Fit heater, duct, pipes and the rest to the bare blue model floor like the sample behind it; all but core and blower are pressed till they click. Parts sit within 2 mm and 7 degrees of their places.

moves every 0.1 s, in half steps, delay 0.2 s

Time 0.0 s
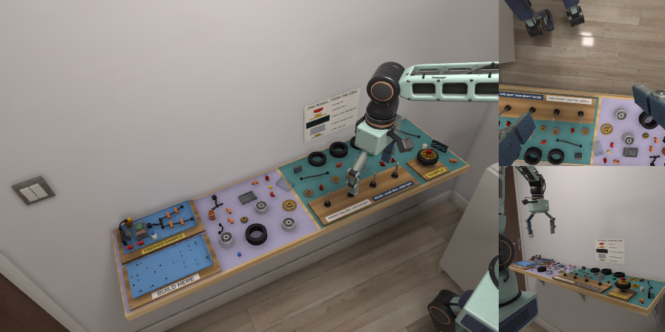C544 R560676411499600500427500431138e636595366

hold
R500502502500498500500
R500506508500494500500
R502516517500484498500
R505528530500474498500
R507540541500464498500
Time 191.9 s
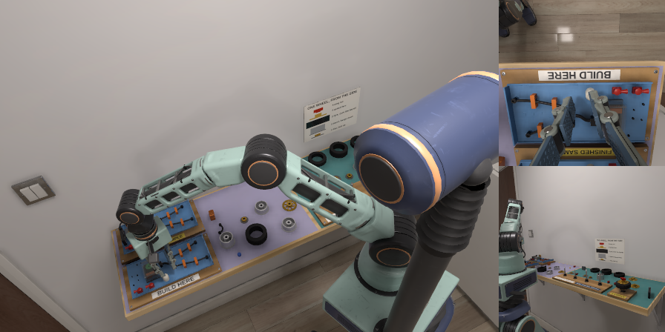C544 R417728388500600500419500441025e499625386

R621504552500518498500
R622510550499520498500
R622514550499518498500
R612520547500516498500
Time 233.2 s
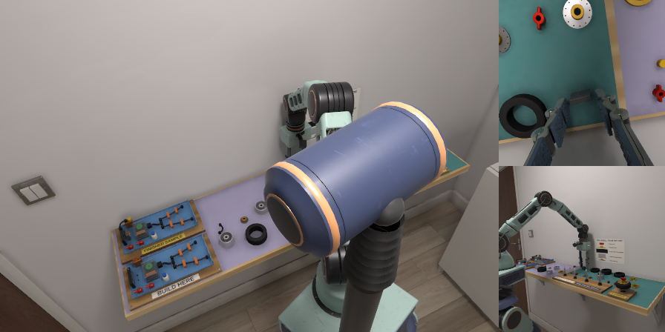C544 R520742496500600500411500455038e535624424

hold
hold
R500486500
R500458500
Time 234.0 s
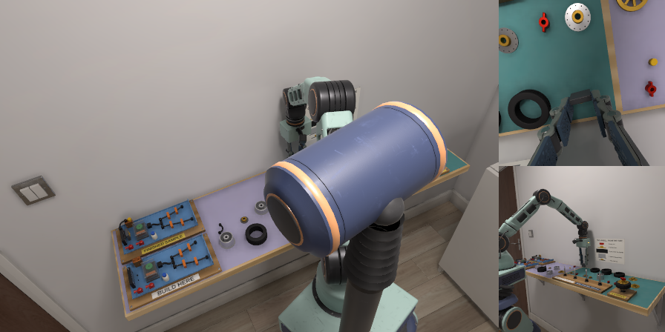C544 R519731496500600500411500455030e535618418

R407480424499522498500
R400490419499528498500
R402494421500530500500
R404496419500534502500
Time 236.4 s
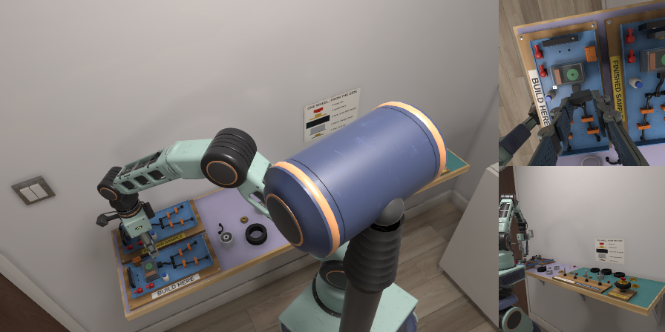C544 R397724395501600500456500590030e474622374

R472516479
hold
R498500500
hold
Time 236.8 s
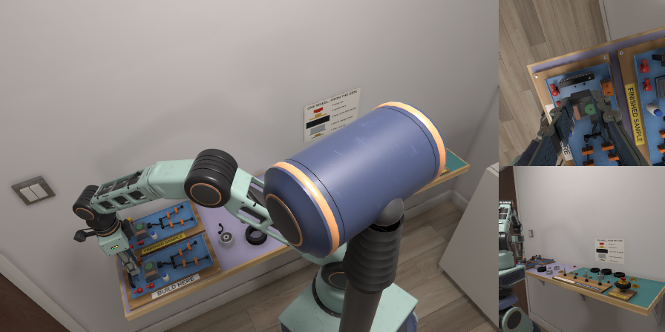C544 R387727388500600500461500592030e468627372

hold
hold
R500506498
R500512498
R500522498e494508507
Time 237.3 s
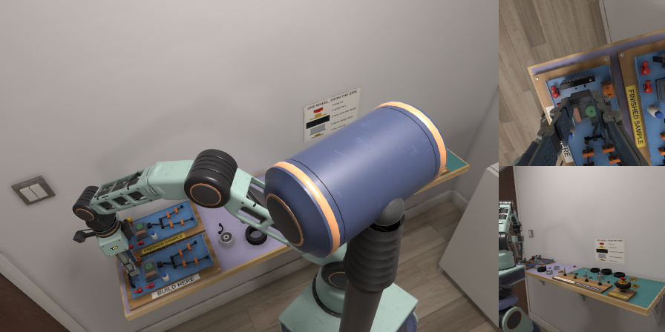C544 R387727388500600499461500592030e468627372

R500530500e492510506
R500528500e493510504
R500522500e493508502
R500514500502500500500e496504501
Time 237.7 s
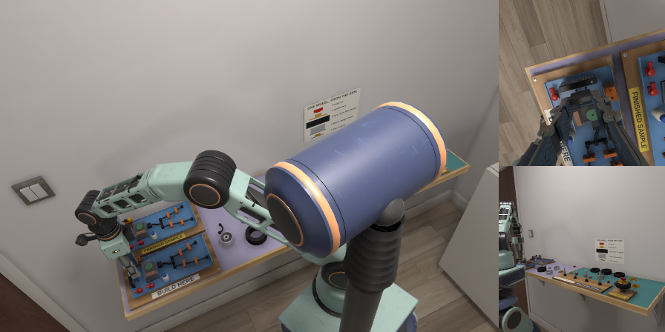C544 R387732387500600500461500592030e467629373

R500510500
R502508500
R502506500
R502504500
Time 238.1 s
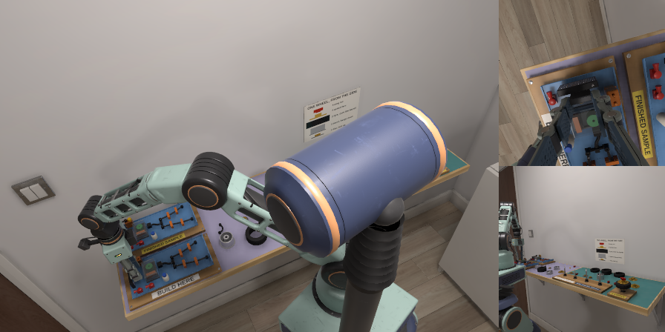C544 R387735387500600500461500592030e467629373

R504502501
R501500502
R497500505
R496500501
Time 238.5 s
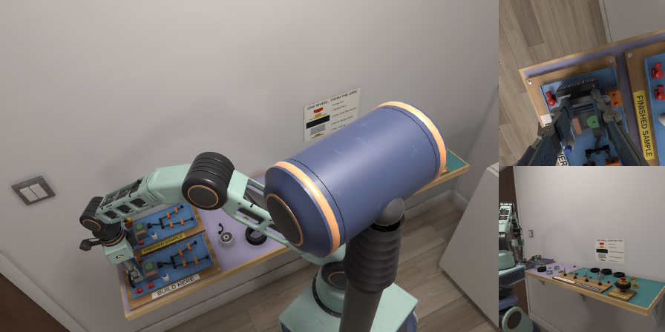C544 R388736387499600500461499592030e467629373

R497500497
R500504498500500500500
R502508499
R502514500
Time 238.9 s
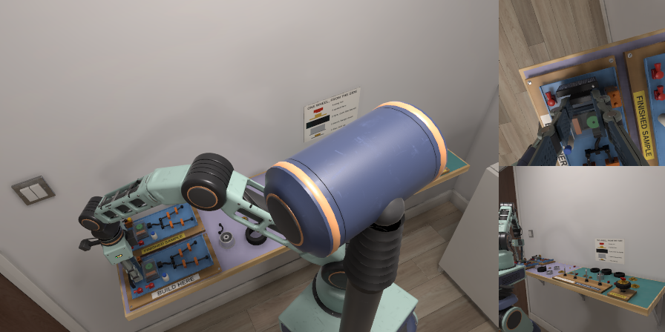C544 R387736387500600500461500592030e466630373

R502518500500500498500
R502520500
R500516500
R500512500
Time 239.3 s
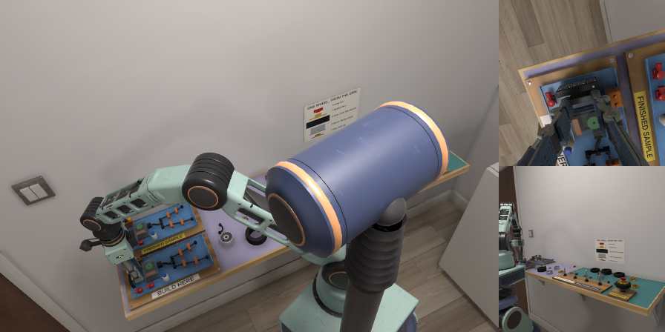C544 R388737387500600500461500592031e466630373

R500508500
R500506500
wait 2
R500500500500500500500
hold
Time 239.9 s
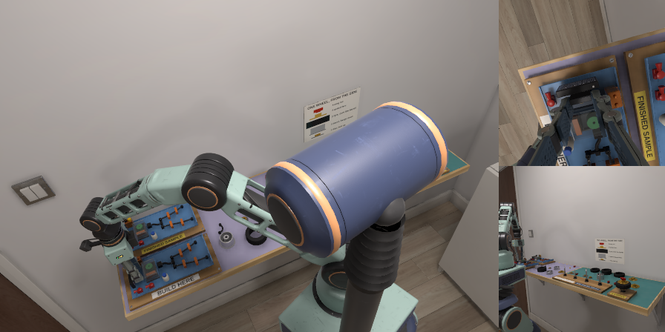C544 R387737387500600500461500592030e466630373

hold
hold
R500500500500500500510
R500500500500500500509
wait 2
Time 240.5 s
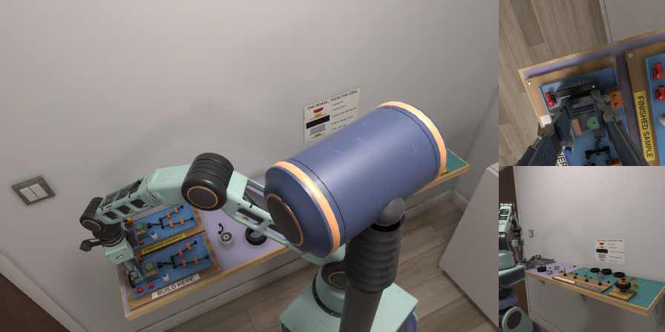C544 R388737387500600500461500592032e466630373

R500492500
R500468500
R512448511500492498500
R541446536500476498500
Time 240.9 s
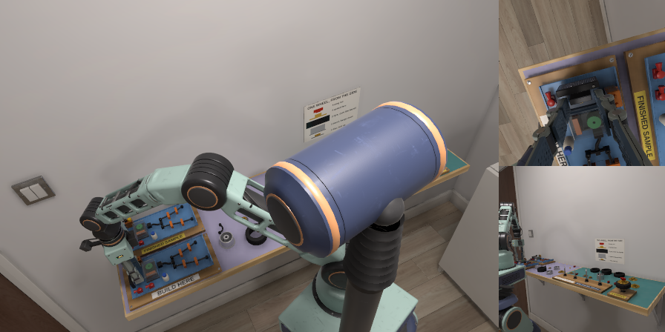C544 R388735387500600500461500592040e467629373

R569458564498456500500
R587476576498436500500
R587494576498424500500
R582504571498420500500
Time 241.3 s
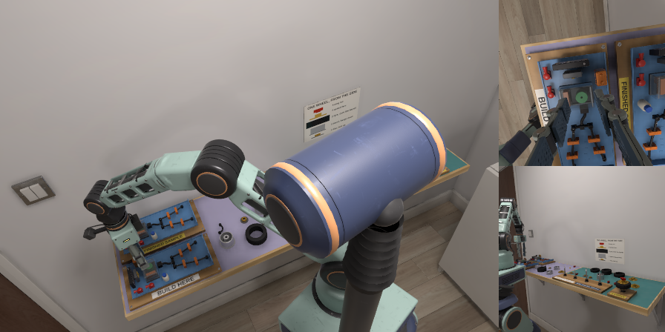C544 R398725397500600500440500580040e478619378

R578506570498420500500
R574506567500418498500
R576508568500418498500
R578510568500420500500e553490544
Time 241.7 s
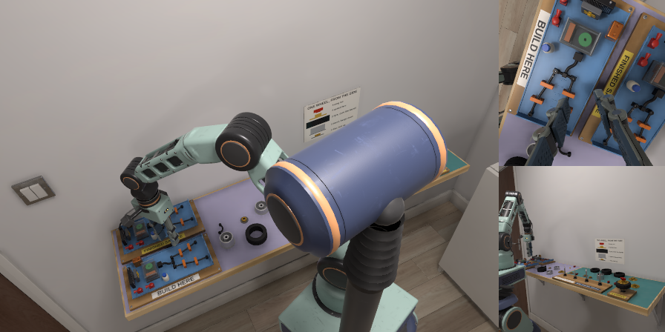C544 R416725413500600500405500532040e490613387

R581514573498420500500
R586518578498422500500
R579522572500432500500
R563524554500456500500
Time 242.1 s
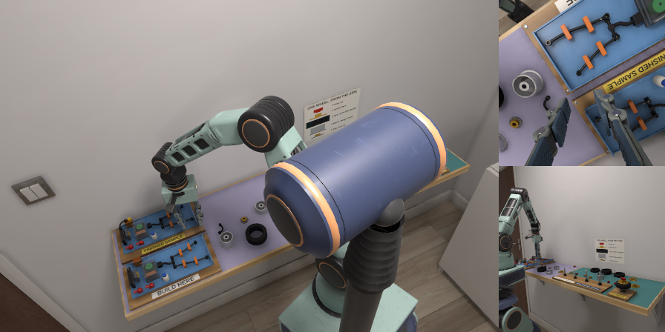C544 R433728429500600500404500473040e502611397

R539522534500478498500
R517512516500490498500
hold
hold
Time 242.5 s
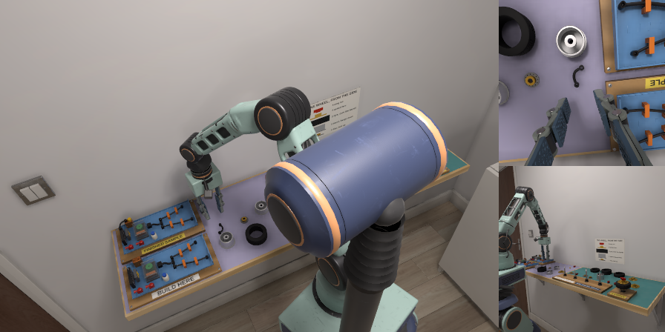C544 R445733439500600500416500446040e506612401

hold
R504516493500502500481
R507532487
R507546487
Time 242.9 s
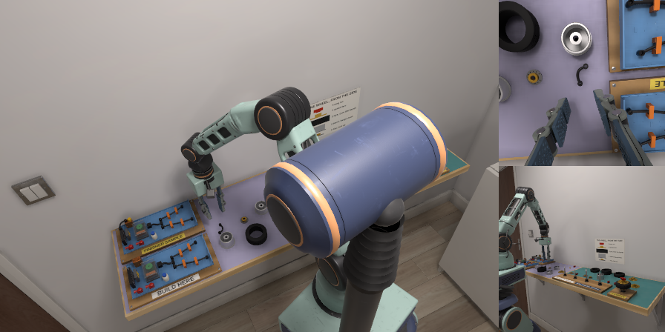C544 R445733439500600500416500446040e506612401

R504548493
R503542497
R500530498
R500516498
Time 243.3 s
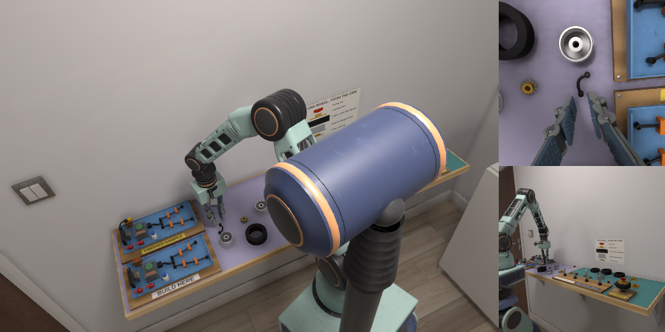C544 R446743437500600500416500446021e503615404

hold
hold
hold
R500500500500500500479
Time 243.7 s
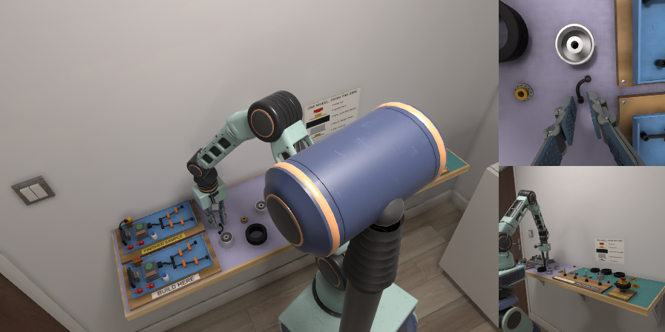C544 R446746437500600500416500446021e502616404

hold
hold
hold
hold
hold
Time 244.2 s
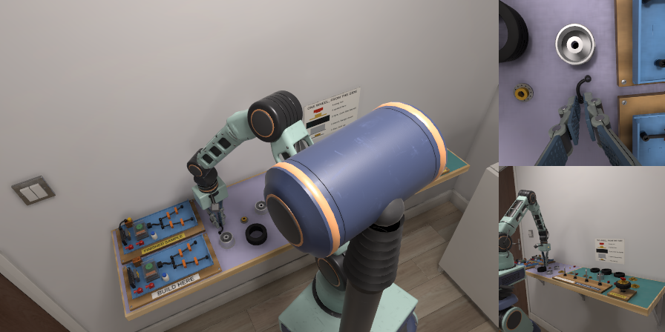C544 R446746437500600500416500446009e502616404

hold
hold
R500486500
R500462502
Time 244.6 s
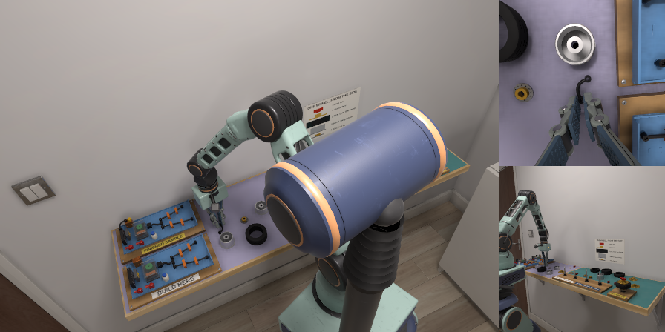C544 R446746437500600500416500446008e502616404

R496432499
R491408494
R474414481500482500500
R447448463500452500500
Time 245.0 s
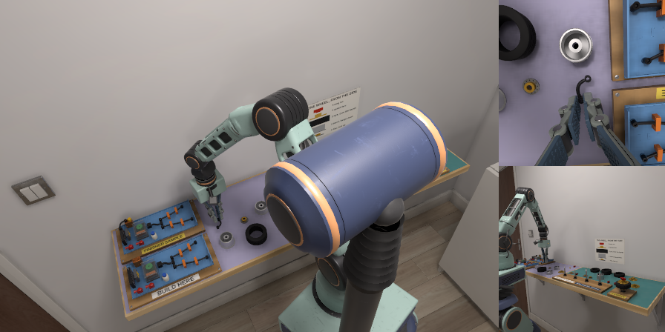C544 R446732436500600500416500446008e507610399

R431478453500432498500e480510507
R432492451499426498500
R440496457498426500500
R444498460500426502500
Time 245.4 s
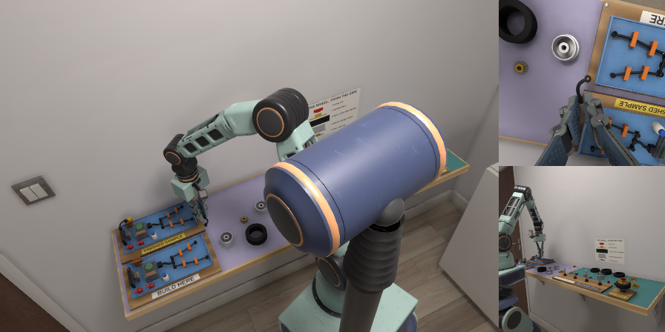C544 R433725427501600500447501415008e504611399

R445500462500426502500
R447500463500426502500
R449500465500426502500
R451500466500426500500
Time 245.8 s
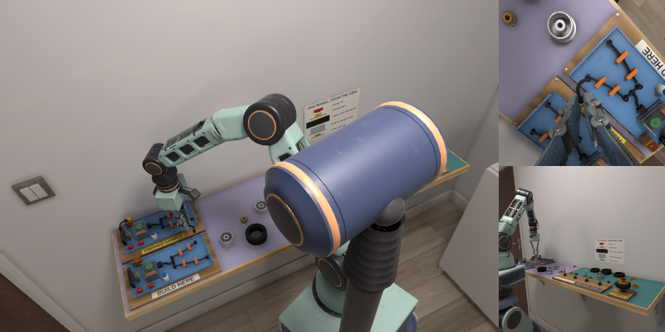C544 R421724419500600500501500400008e498615401

R451502466500426500500
R451502466500426500500
R451502464498426501500
R451502464498426501500e468538515
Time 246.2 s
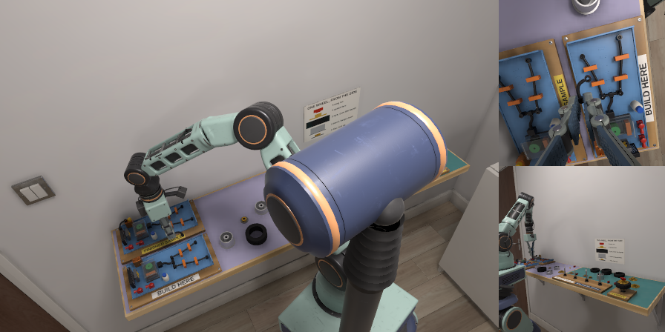C544 R410724411500600500554500416008e491621403

R449504465500424500500e462540512
R447506463502426500500
R444506460500426502500
R440506459500426502500
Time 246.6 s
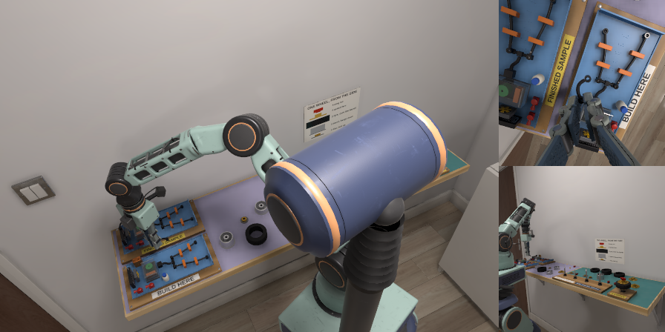C544 R399725403500600500591500457008e483629405

R438508458500428502500
R438512456500434500500
R448516461500450500500
R460518470500470502500
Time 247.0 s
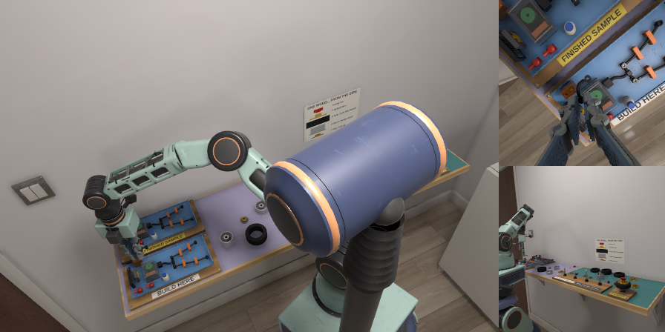C544 R386727394500600499600500510008e472640402

R474514481500484502500
hold
hold
hold
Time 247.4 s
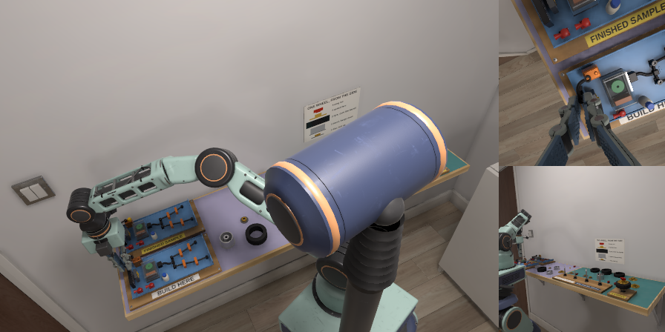C544 R380730389500600499597500525008e466645399

hold
hold
R500502500500504500500
R502506500
R502508500502504500500
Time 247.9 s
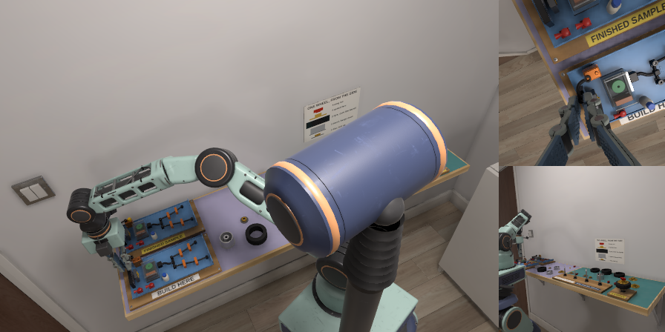C544 R380730389500600499597500524008e467645399

R500506500
R500506500500500500500
R502506500
R504504501
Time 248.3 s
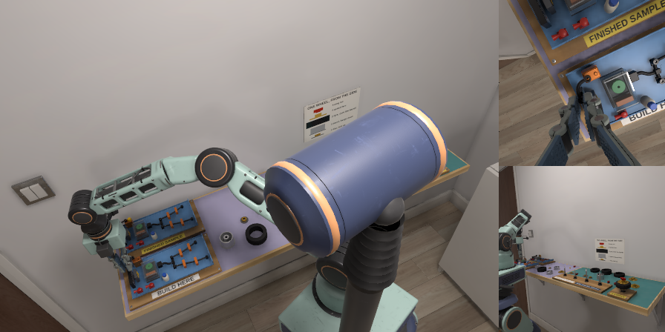C544 R380731389500600500598500522008e467645399

R504500499
R500502502
R497502503
R496502501
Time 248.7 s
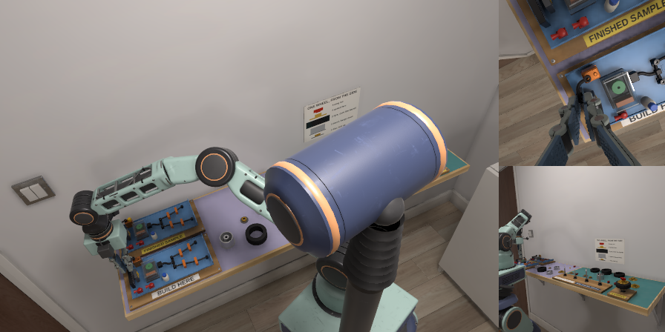C544 R381732389500600500598500522008e467645399

R495502495
R499504496
R504506499
R504510501
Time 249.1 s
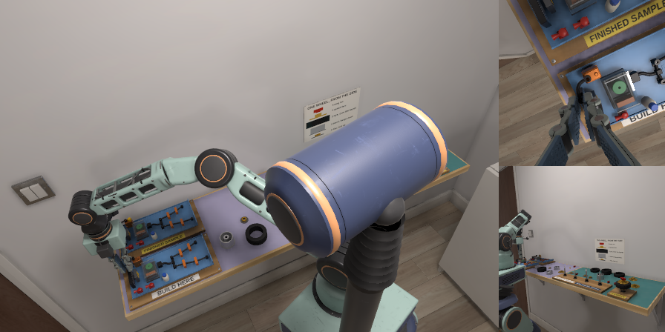C544 R380732389500600500598500522008e466645398

R500512500
hold
hold
R500500500
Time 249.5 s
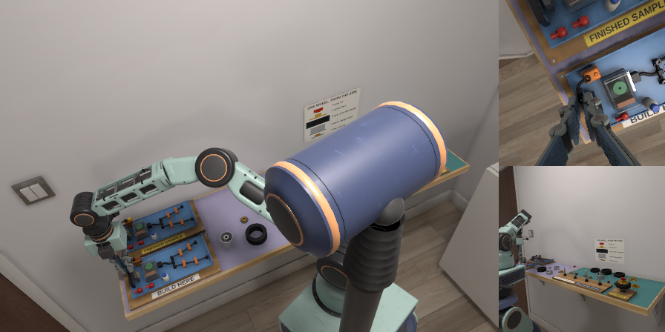C544 R381733389500600500598500522008e466645399

hold
hold
hold
R500500500500500500510
R500500500500500500509
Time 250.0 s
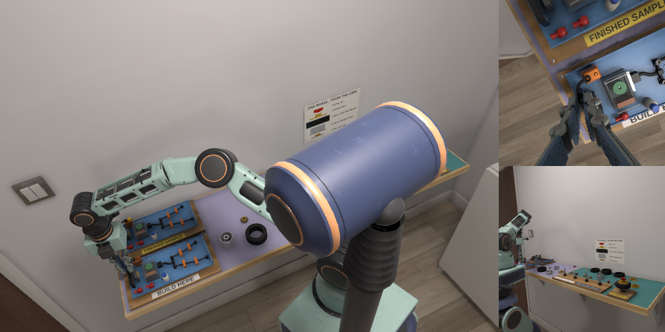C544 R381733389500600500598500522008e466645399

hold
hold
R500496500500504500500
R500486500500514500500
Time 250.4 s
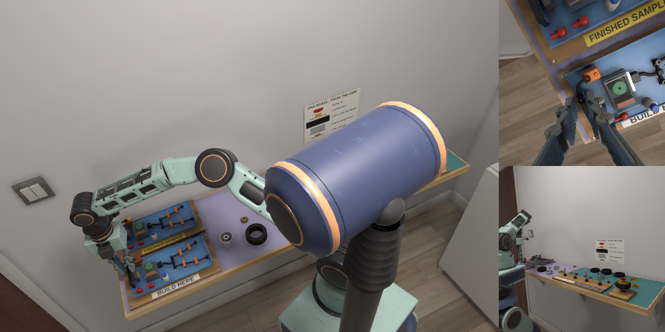C544 R381733389500600500598500522017e466645399

R500480500500530500500
R500484500500554500500
R500492500500572500500
R500496502500578500500
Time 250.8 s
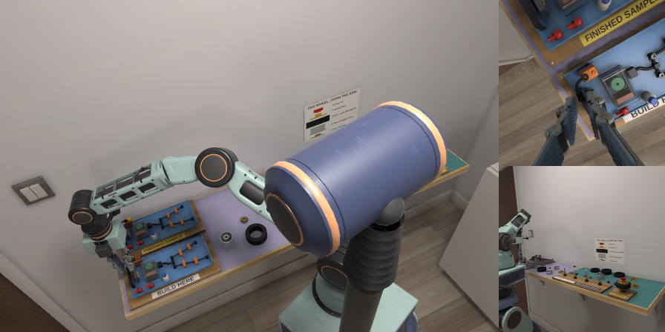C544 R381730389500600500600500505017e467643397

R500498502500580500500
R501496506500580500500
R502496509500578500500
R504498511500578500500e501494496
